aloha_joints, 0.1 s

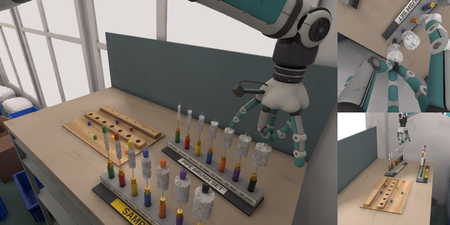R joints 21 62 47 -1 70 -16, 739 -268 233, 1 -1 -100, 100 -9 1, 4, tips 0 -11 145, 89 -29 145, 9 9 146, -5 4 145, -89 -29 145. Torso joints 841. Base. Camera 288 -454 517, 52 71 -47, 81 -58 2
[0.374, 1.077, 0.823, -0.010, 1.228, -0.284, 0.02, 0.000, -0.011, 0.145, 0.089, -0.029, 0.145, 0.009, 0.009, 0.146, -0.005, 0.004, 0.145, -0.089, -0.029, 0.145, 0.841, 0.000, 0.000, 0.000]

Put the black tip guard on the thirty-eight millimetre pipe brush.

[0.374, 1.087, 0.828, -0.010, 1.212, -0.283, 0.00, 0.001, 0.007, 0.132, 0.090, -0.029, 0.145, -0.003, -0.011, 0.131, 0.002, -0.001, 0.140, -0.090, -0.029, 0.145, 0.841, 0.000, 0.000, 0.000]
